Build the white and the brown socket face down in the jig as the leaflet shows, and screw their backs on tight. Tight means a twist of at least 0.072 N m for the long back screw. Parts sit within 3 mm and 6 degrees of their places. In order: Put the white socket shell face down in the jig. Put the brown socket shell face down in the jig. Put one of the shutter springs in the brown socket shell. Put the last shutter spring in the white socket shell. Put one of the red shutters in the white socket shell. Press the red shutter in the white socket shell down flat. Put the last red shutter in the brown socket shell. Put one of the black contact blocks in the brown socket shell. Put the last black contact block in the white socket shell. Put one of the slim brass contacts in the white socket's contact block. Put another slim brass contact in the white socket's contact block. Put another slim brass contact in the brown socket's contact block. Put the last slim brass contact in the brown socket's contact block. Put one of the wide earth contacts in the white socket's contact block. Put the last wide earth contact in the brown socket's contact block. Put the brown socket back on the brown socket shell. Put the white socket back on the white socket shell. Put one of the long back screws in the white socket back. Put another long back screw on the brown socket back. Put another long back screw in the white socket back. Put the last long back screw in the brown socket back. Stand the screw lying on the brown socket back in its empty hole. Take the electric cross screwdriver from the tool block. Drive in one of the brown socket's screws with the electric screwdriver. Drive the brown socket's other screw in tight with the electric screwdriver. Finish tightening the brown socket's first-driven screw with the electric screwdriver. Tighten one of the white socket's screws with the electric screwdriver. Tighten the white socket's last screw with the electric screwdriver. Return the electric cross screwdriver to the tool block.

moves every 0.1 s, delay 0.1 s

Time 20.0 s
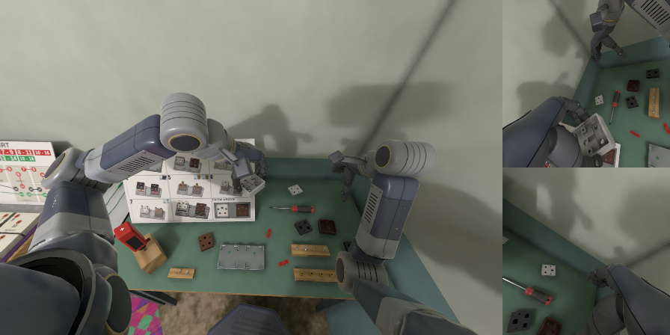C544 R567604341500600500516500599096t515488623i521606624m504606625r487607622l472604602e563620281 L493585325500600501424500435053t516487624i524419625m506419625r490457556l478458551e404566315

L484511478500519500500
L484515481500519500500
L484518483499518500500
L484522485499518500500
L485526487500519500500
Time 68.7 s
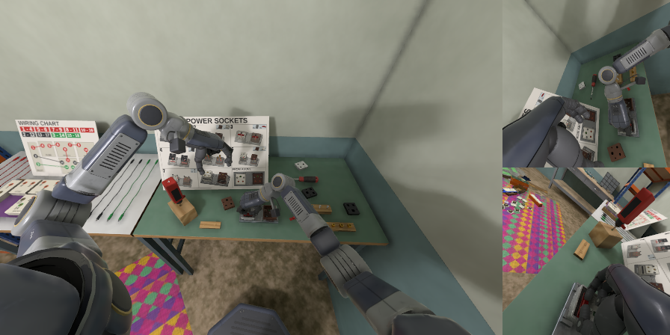C544 R492667349491600500400491503001t518534606i519557608m507544566r490541559l478540553e555619283 L467593349500600500414500449070t515496624i524410625m506411625r490460566l479461560e390582299

hold
hold
Rt500502499i500498499
Rt500501500i500499500
Rt500499500i500501500
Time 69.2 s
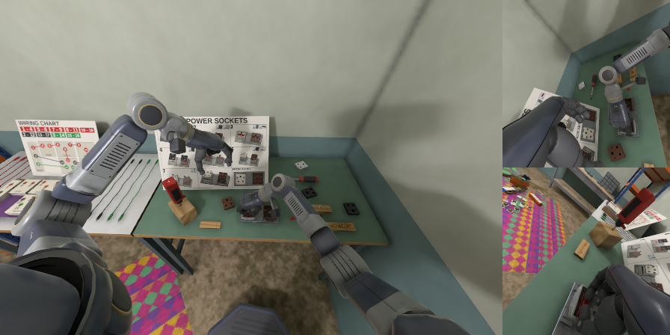C544 R492667350491600501400491503001t518534606i518557608m507544566r490541559l478540553e555620283 L467593349500600500414500449070t515496624i524410625m506411625r490460566l479461560e391582299

Rt500497501i500502500
hold
Rt500498501
R501499498t500498500
R501493498
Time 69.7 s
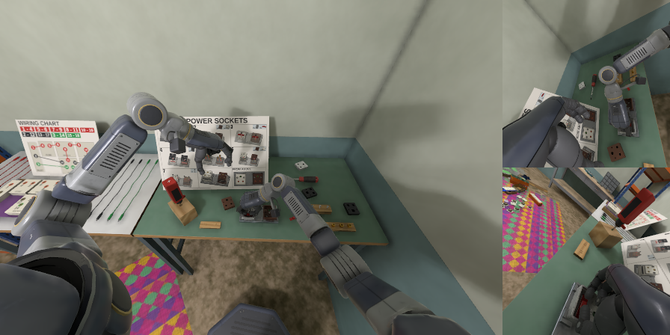C544 R492667350491600501400491503003t518533606i518559608m507544566r490541559l478540553e555619283 L467593349500600500414500449070t515496624i524410625m506411625r490460566l479461560e391582299

R501486499t500498500
R501478499t500501500i500502499m500500503r500500502l500500502
R500476499i500502500m500500505l501499504
R500484499m500500506
R501494499r500500502l501499503
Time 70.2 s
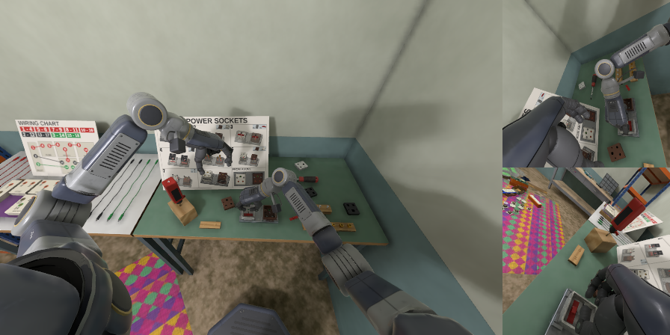C544 R492658350491600501400491503004t518533606i518561608m507543570r490541561l479540556e556619283 L467593349500600500414500449070t515496624i524410625m506411625r490460566l479461560e390582299

Rm500500503r500500502l500500502
Rr500500502l500500502
Rt500500501r500500502
Rt512506503i499508504m499500506r500500502
Rt534521500i499535511m498510531r500498517l501498505
Rt544538489i503561503m497553550r496524549l497506528
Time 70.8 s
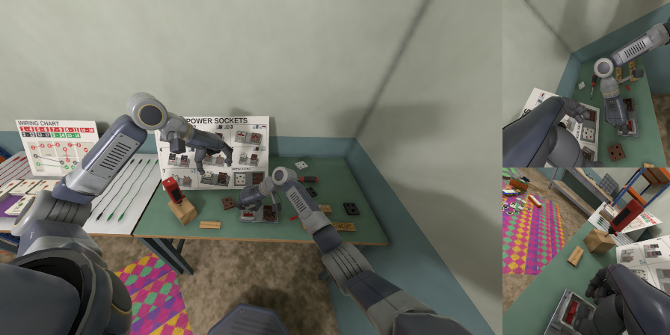C544 R492658349491600501400491503004t525536608i518567612m506543579r490541566l479539560e556619284 L467593349500600500414500449070t515496624i524410625m506411625r490460566l479461560e390582299

Rt533549475i506566484m498597528r492576548l487542544
Rt507550468i509544479m500595492r493597516l476574524
Rt490536475r497572485l484573496
Rt492517486i503503497m501511492r500529483l495533489
Rt497500500i498490509m500491507r500510491l500509493
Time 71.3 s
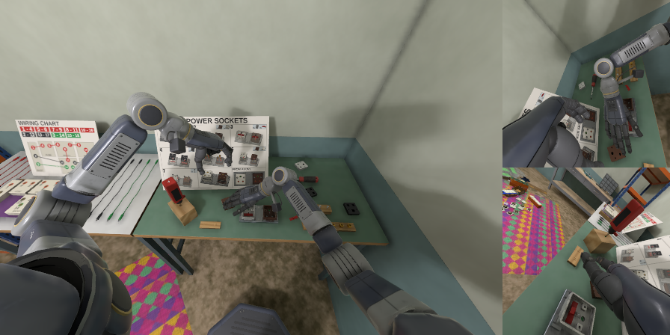C544 R492658349491600501400491503029t560602575i526642599m504650605r483636605l458614594e556619284 L467593349500600500414500449070t515496624i524410625m506411625r490460566l479461560e390582299

Rt497486510i491461525m499451521r501481512l501496503
Rt489471514i491431526m500411499r504429514l508461511
Rt478460509i495422513m502414465r507405480l517429492
Rt469458497i499449501m503450450r506430452l516436467
Rt477471494i502475496r504474455l519471461
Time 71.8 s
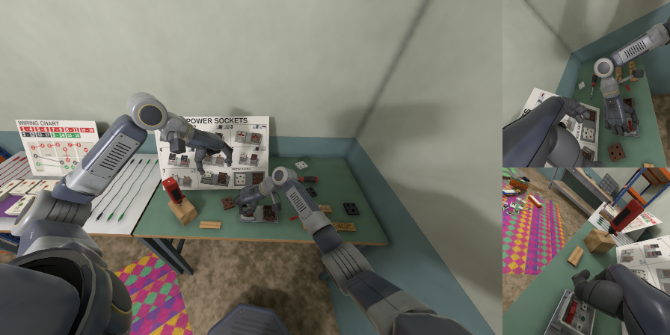C544 R492658349491600501400491503000t541568587i516563628m505549596r488551600l464551594e556619284 L467593349500600500414500449070t515496624i524410625m506411625r490460566l479461560e390582299

Rt487484495i501493498l506495478
Rt494496497i500497499m500500497r500500493l501499492
R500499499500502500500t497497499i500498500l501500495
R501500499500512499500m500500499l500500497e505506492
R502501499499524499500
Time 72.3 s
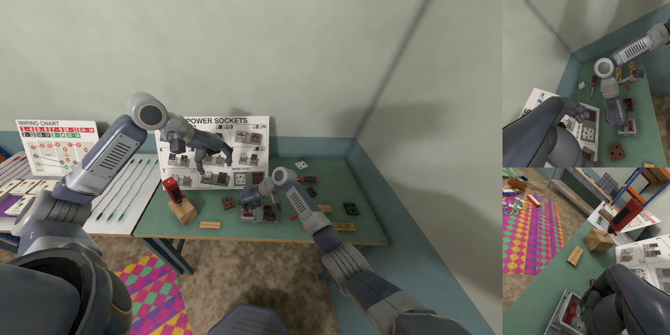C544 R492658350492600501401492506000t522546581i517550625m506544575r490540567l478539561e556619283 L467593349500600500414500449070t515496624i524410625m506411625r490460566l479461560e390582298

R501501498499531498500
R501501498499534498500
R501501499499534498500
R501501500499535498500
R501501500499535498500
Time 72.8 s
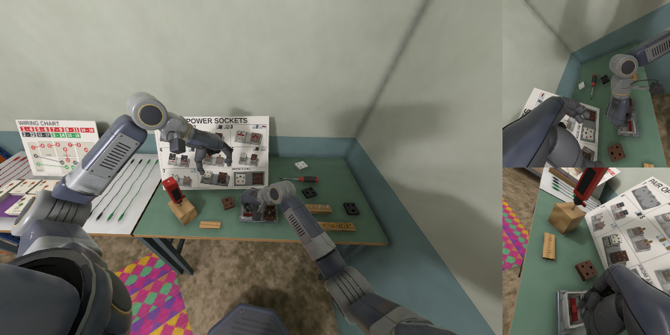C544 R492659350496600502421496562000t522544581i517547624m506544574r490540566l478539560e557627272 L467593349500600500414500449070t515496624i524410625m506411625r490460566l479461560e390582299

R501501499498535498500
R501501499498532498500
R501501499499527499500
R501500499500516499500
hold
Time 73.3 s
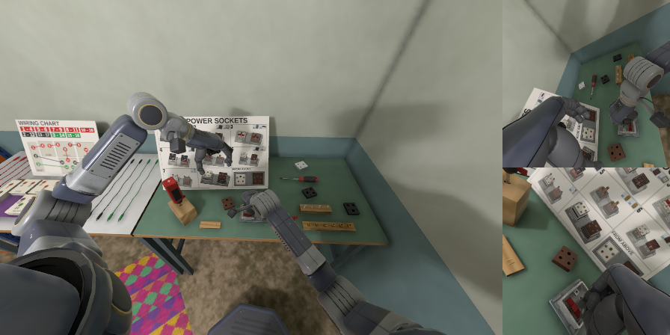C544 R493660350499600500467499594000t522544581i517547624m506544574r490540566l478539560e551629267 L467593349500600500414500449070t515496624i524410625m506411625r490460566l479461560e391582299

hold
R501499499500500500500
R501500499
R500506500499500500500
R500512500
R500509500
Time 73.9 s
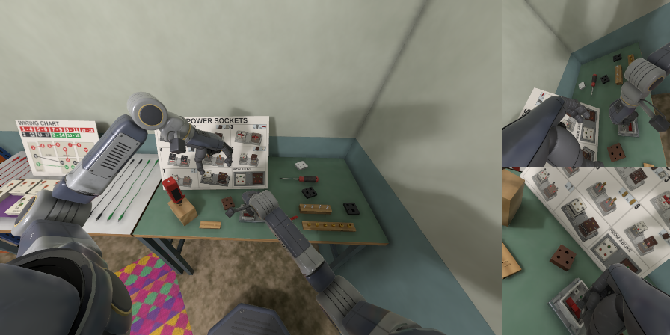C544 R493661350500600500469500595000t522544581i517547624m506543574r490540566l478539560e551629267 L467593349500600500414500449070t515496624i524410625m506411625r490460566l479461560e391582299

R501505499
R501502498
R501501497
R501501497
R501501496
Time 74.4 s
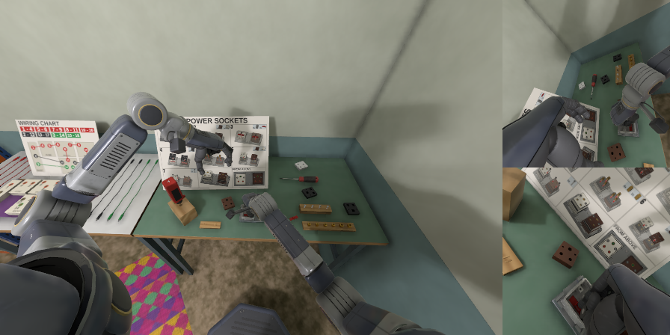C544 R493664350500600499469501595000t522544581i517547624m506544574r490540566l478539560e551630266 L467593349500600500414500449070t515496624i524410625m506411625r490460566l479461560e391582299

hold
R500500496
R500497496
R500492497
R501484498
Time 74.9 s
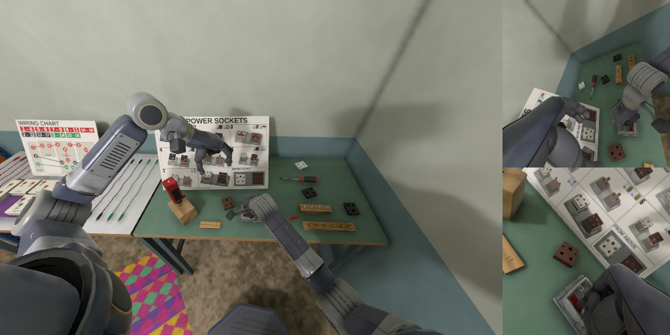C544 R493664349500600500469500595000t522544581i517549625m506543574r490540566l478539560e551630266 L467593349500600500414500449070t515496624i524410625m506411625r490460566l479461560e391582299

R501478499
R501484499
hold
hold
hold
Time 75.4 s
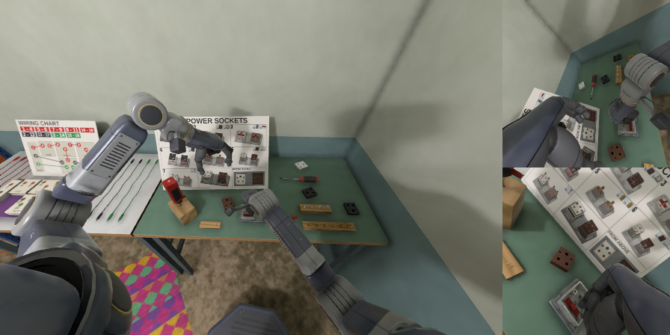C544 R493657348500600499469501595000t522544581i517547624m506543574r490540566l478539560e551629267 L467593349500600500414500449070t515496624i524410625m506411625r490460566l479461560e391582299

Li499499500m500501500
Lt500504500i497495500m499513496
Lt500509500i494490500m499534482
Lt501513499i494488499m499540463
Lt500512498i494490498m501529460
Li498495499m500511471
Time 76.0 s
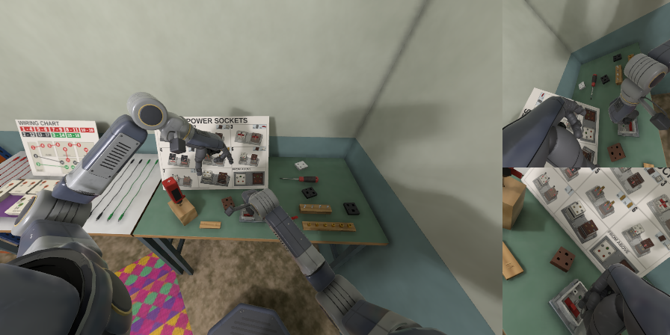C544 R493657348500600499469501595000t522544581i517547624m506543574r490540566l478539560e551629268 L467593349500600500414500449068t515505624i519400625m505445605r490460566l479461560e391582299

Lt500503499i498498499m501503487
Lm500500494
hold
hold
Li500497499
R507498502
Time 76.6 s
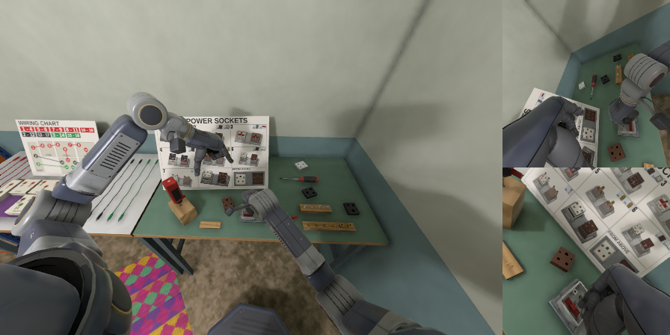C544 R493657348500600499469501595000t522544581i517547624m506543574r490540566l478539560e551629268 L467593349500600500414500449070t515512623i515397625m506456574r490460566l479461560e391582299

R519495507
R531492513
R541491517500499500500
R547490519
R549491519500499500500
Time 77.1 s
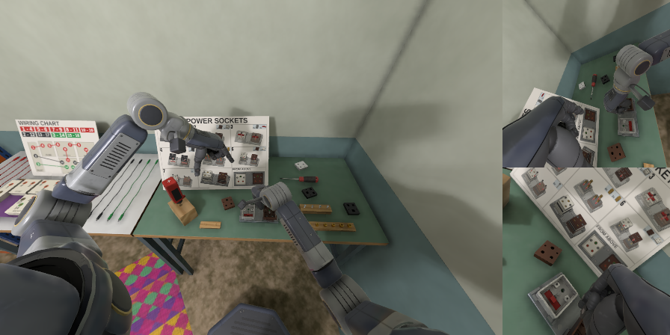C544 R505654354500600500468501595000t522544581i517547624m506543574r490540566l478539560e554629268 L467593349500600500414500449071t515512623i515395624m506456574r490460566l479461560e391582299

R549492520 L506504498t500486502i500507502
R549492520 L518512498500501500500t500483499i500512501
R549492520500499500500 L530520498500502500500t500484496i500512501
R549494520e518490513 L540527499500503500500t500488488i500508497
R550495520 L545531498500503500500t501489485i500510488e522509517
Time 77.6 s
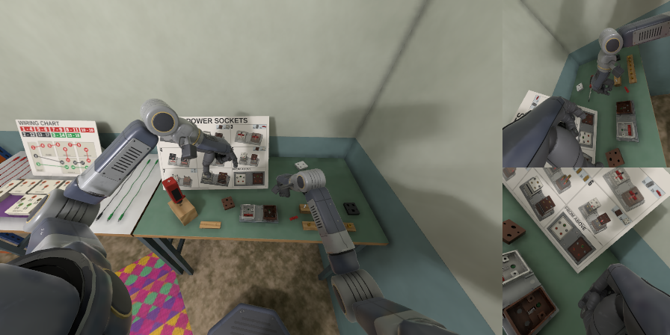C544 R531650366500600499467501594000t522544581i517547624m506543574r490540566l478539560e561626272 L474598349500600500413500450048t515495622i515408626m506456574r490460566l479461560e394584301

R550495520501500500500 L545532498500503500500t501489488i501512482
R548495520501499500500 L544532498501503500500t501487494i501510486
R548497520 L544532498501503500500t501491498i501510494
R544498519 L544533498501503500500t501489499i501510499
R537498515 L544534498501503499500t501493500i502512500e529511512
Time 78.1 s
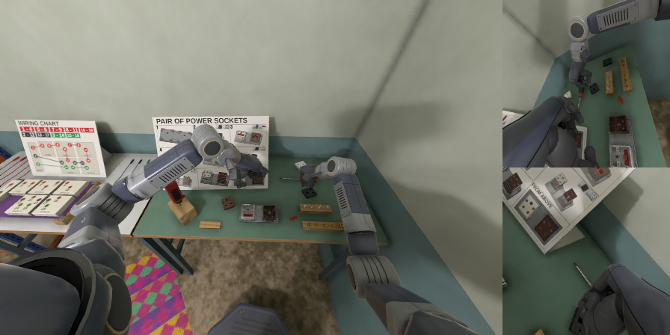C544 R558648377500600500465500594000t522544581i517547624m506543574r490540566l478539560e570618280 L498615348499600500410499456021t517477607i516425608m506456574r490460566l479461560e407590310

R525498509501500500500 L543534498501502499500i501505500
R511498504 L542534498500502500500t500498500i500505500
R502499500 L541534498500502500500t499505499i500502499
L541535498501502499500t500502498i501506498m501500498r500500498l500499498
L540536499501503499500t500498500i500503500m501500500r499500500l500500499e534509504
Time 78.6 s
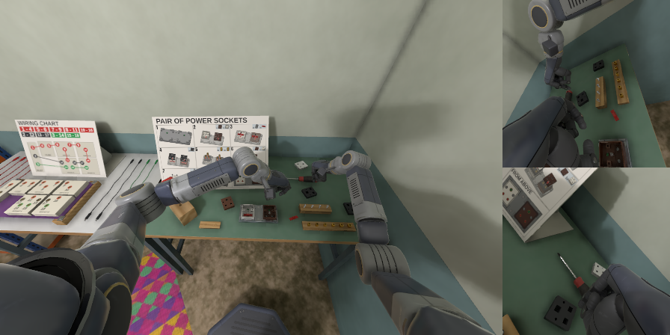C544 R569647382500600500465500594000t522544581i517547624m506543574r490540566l478539560e573613284 L521634348499600499408499460009t517470607i518436608m506456574r490460566l479461560e424596315

L540536499t501497500m500500501r500500501e536507503
L536537499501502499500t501496501r500500501l500500501e534508500
L527538499501502499500t500499499i500502499
L516536500t500499500i500500499
L507532500
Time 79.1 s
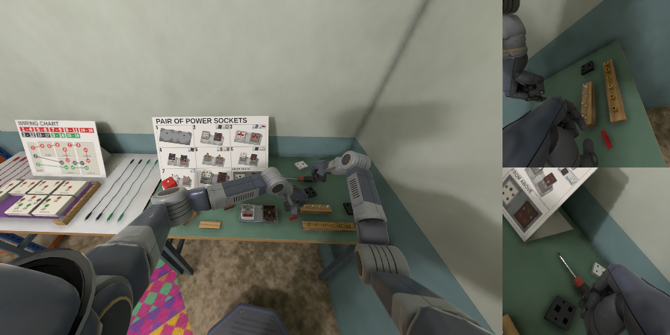C544 R569648382500600500466500594000t522544581i517547624m506543574r490540566l478539560e573614284 L541655347499600500406499465005t518468606i518439608m506457574r490460566l479461560e442601316

L502524500i500499500
L500512500
L499502500
hold
hold
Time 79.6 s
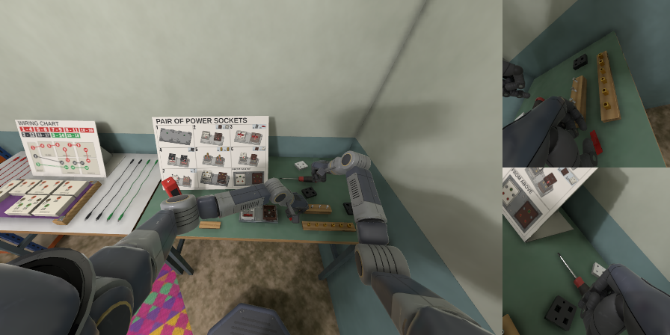C544 R569648382500600500466500594000t522544581i517547624m506543574r490540566l478539560e573614284 L544666348500600500406500465005t518468606i518438607m506457574r490460566l479461560e446605314

hold
hold
R498499499 L498499499
hold
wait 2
L499506499
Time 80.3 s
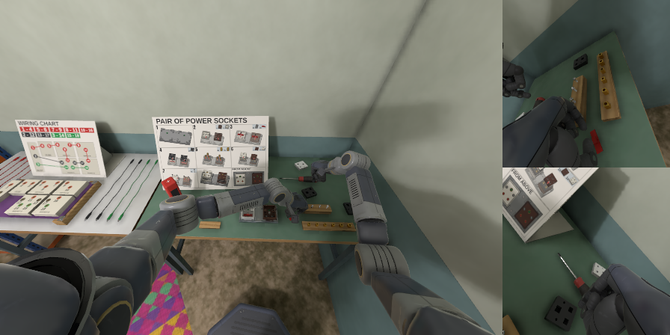C544 R569647382500600500466500594000t522544581i517547624m506543574r490540566l478539560e573614284 L543666348500600500407500465005t518468606i518438607m506457574r490460566l479461560e445605313

L499513500499501500500
L499516500
L499514499
L499508499
hold
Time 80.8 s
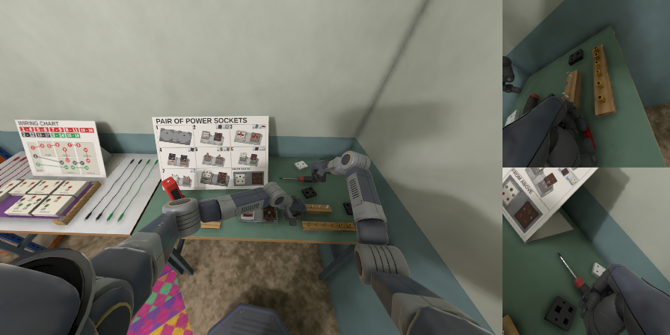C544 R569648382500600500466500594000t522544581i517547624m506543574r490540566l478539560e573614284 L543673348500600499406500465005t518468606i518438607m506457574r490460566l479461560e447607312

hold
hold
L500500498501499500500
Lt500496500i500504501
Lt500495500
Li501505500
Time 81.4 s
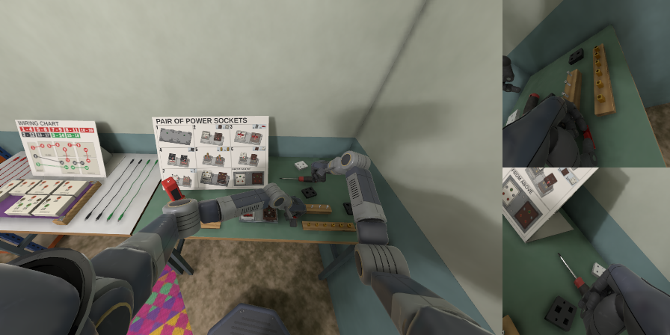C544 R569648382500600500466500594000t522544581i517547624m506543574r490540566l478539560e573614284 L543673348500600500407500465004t518467606i518439608m506457574r490460566l479461560e447608312

Li501506500
Lt500501499i500503498m500500499
Lt500499498i500503497m500500497r500500497l500500497
Ll501500497
Lt501496499i501503499m500500497r500500497
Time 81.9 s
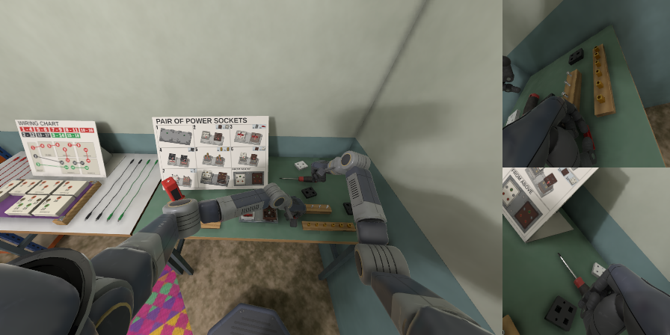C544 R569648382500600500466500594000t522544581i517547624m506543574r490540566l478539560e573614284 L543673348500600500406500465001t518466606i518443608m506457573r490460565l478461559e447608312

Lm500500497r500500497l501499498
hold
Lm500500497r500499498l500500498
L499499499
L499495499m500499498r500499498l500499498e500495503
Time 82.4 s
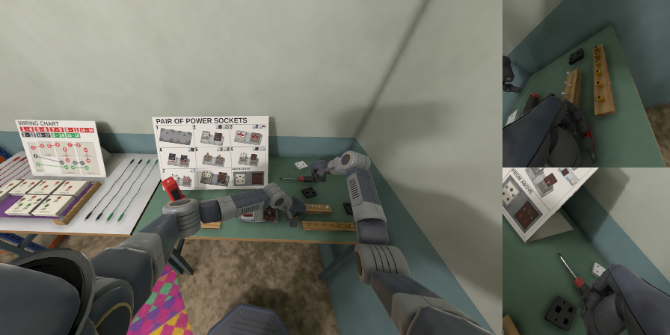C544 R569647382500600500466500594000t522544581i517547624m506543574r490540566l478539560e573614284 L543673348500600500406500465001t518465607i519443608m506456568r490460561l479460555e447608312

L499489499e498494505
L496482499e493494505
L490478499500502500500
L479478500501508498500
L469481500501514497500
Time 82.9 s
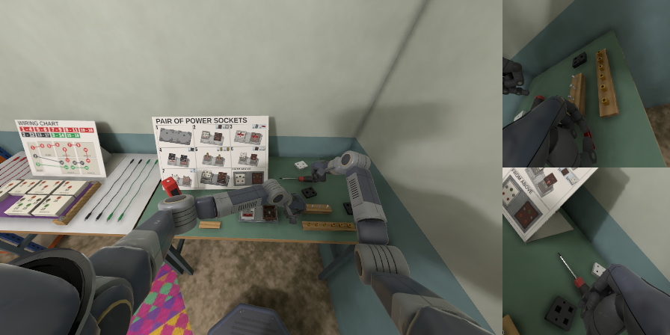C544 R569647382500600500466500594000t522544581i517547624m506543574r490540566l478539560e573614284 L541666348500600500406500466001t518465607i519443608m506456566r490459559l479459553e443605314

L462485499500517496500
L459487499500517496500
L460491500500517496500
L465497500500516497500e480500492
L477509500500510499500
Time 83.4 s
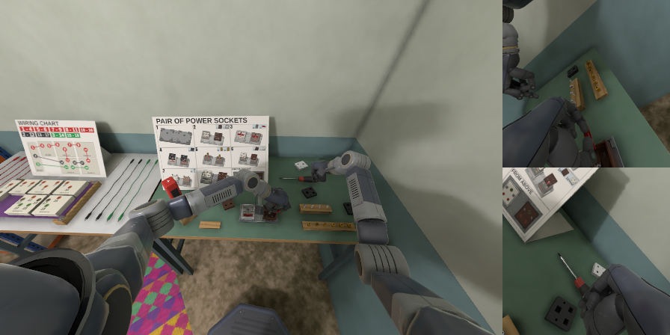C544 R569647382500600500466500594000t522544581i517547624m506543574r490540566l478539560e573614284 L522658348507600501400507494001t518465607i519443608m506456566r490459559l479459553e426607309

L489517499
L496514498499501500500
hold
hold
hold
